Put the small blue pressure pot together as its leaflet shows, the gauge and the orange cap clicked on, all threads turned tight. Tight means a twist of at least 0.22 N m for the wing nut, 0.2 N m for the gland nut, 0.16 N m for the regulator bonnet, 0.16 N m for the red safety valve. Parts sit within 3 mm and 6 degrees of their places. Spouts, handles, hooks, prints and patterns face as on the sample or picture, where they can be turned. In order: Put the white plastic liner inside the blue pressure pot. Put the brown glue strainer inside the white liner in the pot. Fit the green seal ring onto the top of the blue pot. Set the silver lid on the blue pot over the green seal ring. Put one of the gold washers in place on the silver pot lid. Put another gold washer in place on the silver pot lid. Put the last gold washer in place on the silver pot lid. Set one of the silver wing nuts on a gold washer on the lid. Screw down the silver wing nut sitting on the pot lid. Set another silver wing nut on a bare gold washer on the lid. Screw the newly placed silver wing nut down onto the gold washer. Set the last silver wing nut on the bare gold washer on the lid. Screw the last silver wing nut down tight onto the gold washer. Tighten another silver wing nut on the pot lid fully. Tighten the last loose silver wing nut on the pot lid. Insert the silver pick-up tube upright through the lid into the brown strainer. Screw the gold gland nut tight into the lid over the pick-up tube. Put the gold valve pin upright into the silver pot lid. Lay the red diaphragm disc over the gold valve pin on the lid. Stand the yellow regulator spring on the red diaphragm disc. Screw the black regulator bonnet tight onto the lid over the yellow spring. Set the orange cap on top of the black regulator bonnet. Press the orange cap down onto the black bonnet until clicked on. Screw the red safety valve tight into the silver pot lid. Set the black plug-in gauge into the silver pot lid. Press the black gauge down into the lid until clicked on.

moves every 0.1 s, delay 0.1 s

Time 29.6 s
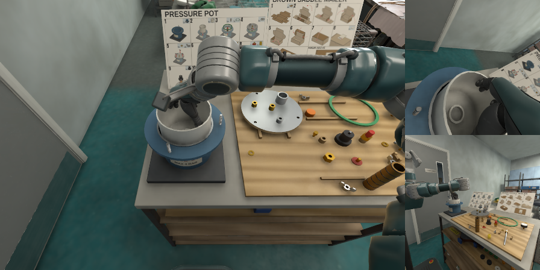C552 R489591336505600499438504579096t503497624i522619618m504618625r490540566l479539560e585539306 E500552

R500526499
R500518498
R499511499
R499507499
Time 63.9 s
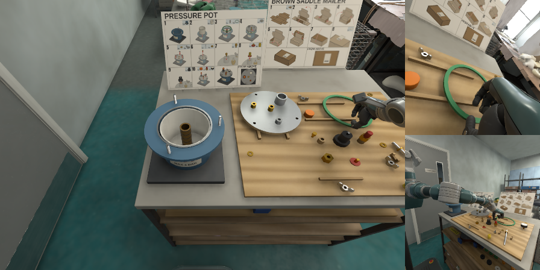C552 R631623365500599514543488590009t517530606i518564608m506543574r490540566l478539560e623554256 E500552

R499507498
R499501499e500495504
hold
hold
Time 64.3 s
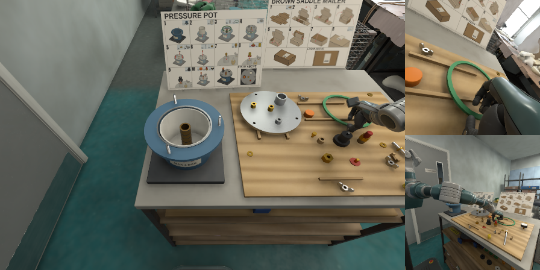C552 R630625365500599514543488589009t517530607i518565608m506543574r490540566l478539560e622553256 E500552

R499500498
hold
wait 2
R499505499
R500510500500501500500
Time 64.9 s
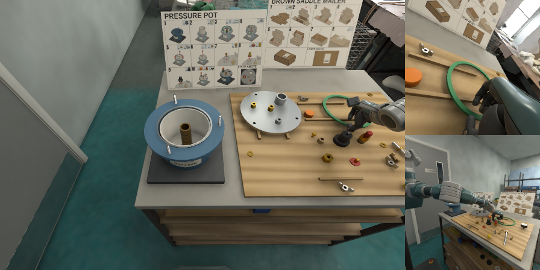C552 R631625365500599514543488589009t517530606i518565608m506543574r490540566l478539560e623553256 E500552

R500510501
R500507501
R500504499
hold
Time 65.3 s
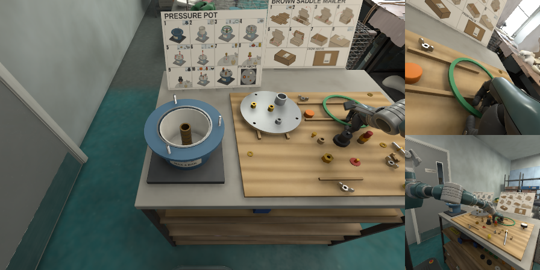C552 R631629366500599513544488589009t517530607i518565608m506543574r490540566l478539560e622554258 E500552

hold
hold
Rt500505500i500495500
hold
hold
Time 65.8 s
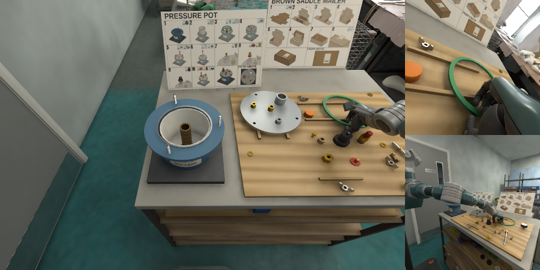C552 R631629366500599514544488589004t517533607i518561608m506543574r490540566l478539560e622554258 E500552

Ri500495500
Rt500501500i500495500
Rt500501500i500495500
Rt500502500i500495500
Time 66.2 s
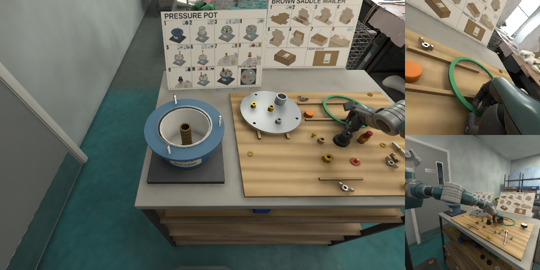C552 R631629366500599514544488589000t517535607i518557608m506543574r490540566l478539560e622554258 E500552

Rt501503498i501496498m500500499l501500499
Rt502513492i503487491m500500497r500500497l501500497
Rt503522484i505480483
Rt503523483i505479482m500500497r500500497l501500497
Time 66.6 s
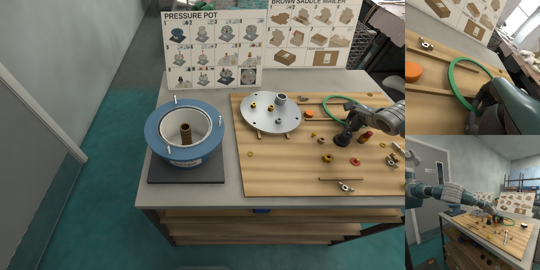C552 R631629366500599514544488589000t518537605i519554607m506543572r490540564l479539558e622554258 E500552

Rt503523485i505478483m500500497r500500497l501500497
Rm500500497
Rt504522487m500500497r500500497l500500498
Rt504522486m500500497r500500497l500500498
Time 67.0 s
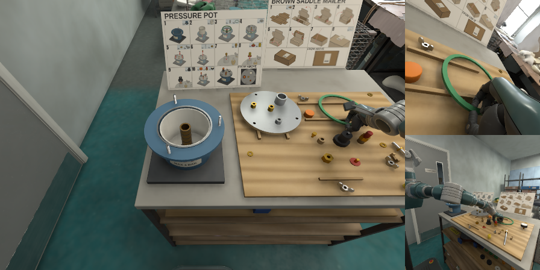C552 R631629366500599514544488589000t517538604i519554607m507543569r490540561l479539555e622554258 E500552

Rl501499500
hold
hold
hold
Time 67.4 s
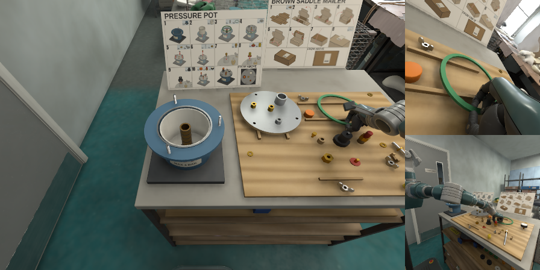C552 R631629366500599514544488589000t516538604i519554607m507543566r490540559l480538554e622554258 E500552

hold
hold
hold
hold
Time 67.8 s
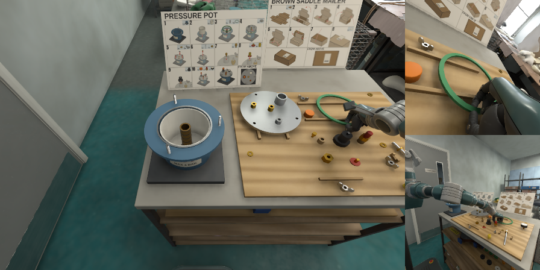C552 R631629366500599514544488589000t516539604i519554607m507543566r490540559l480538554e622554258 E500552

hold
hold
R498494499499500500500
R498489499
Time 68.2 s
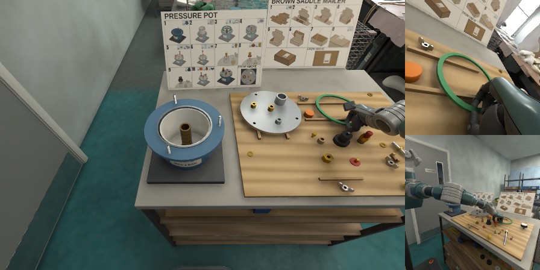C552 R631629366500599513544488589000t516539604i519554607m507543566r490540559l480538554e622554258 E500552

R498483499498500499500
R499479500498500498500
R499474500498500498500
R499473499498500499500
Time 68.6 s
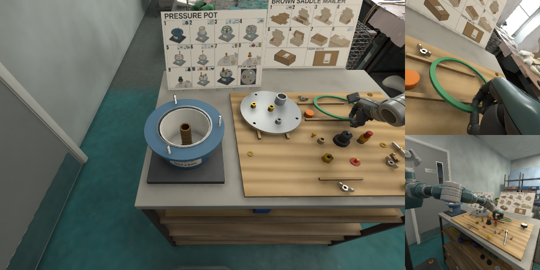C552 R631622366502599511544490589000t514539603i519554607m507543566r490540559l480538554e622552258 E500552

R498476499498500499500
R498480500498501499500
R498486500
R499490500499500499500
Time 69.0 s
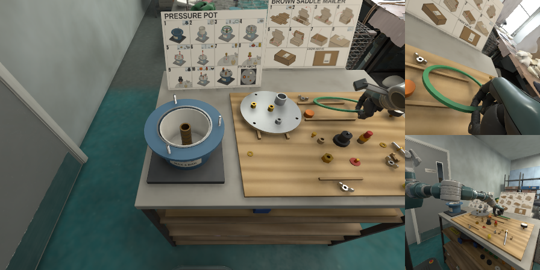C552 R631612366503600508544492589000t513541602i519554608m507543566r490540559l480538554e622551257 E500552

R499494499
hold
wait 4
R499500499
hold
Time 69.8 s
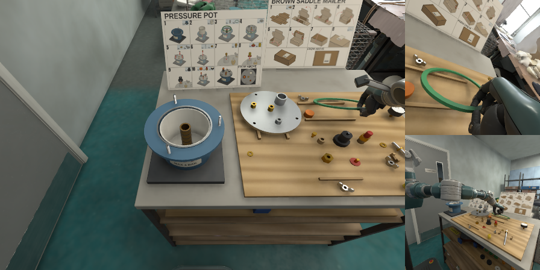C552 R631611366504600507544492589000t513541601i519554609m507543566r490540559l480538554e622550257 E500552

hold
R499499499
hold
R499500499
R499505499501500500500
R499510499502500501500
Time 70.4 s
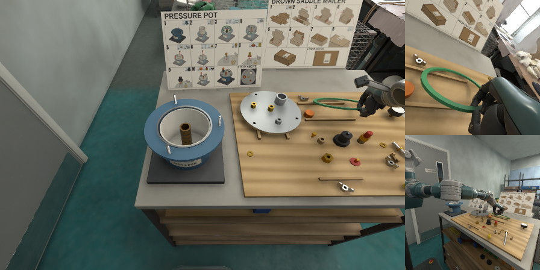C552 R631611366504600507544492589000t513541601i519554609m507543566r490540559l480538554e622550257 E500552

R499515498
R499518498502500501500
R499520499
R499520499502499501500e499502504
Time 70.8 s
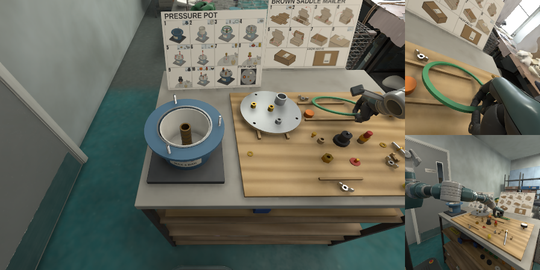C552 R631619366502599510544490589000t513541602i519554608m507543566r490540559l480538554e622552257 E500552

R499520499502499501500e499501504
R499518498502500501500
R499514498
R499509498
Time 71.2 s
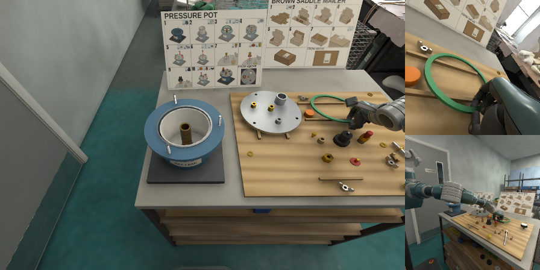C552 R631628366500599513544488589000t513540603i519554608m507543566r490540559l480538554e622553259 E500552

R499504499500500500500
R499501499
hold
hold
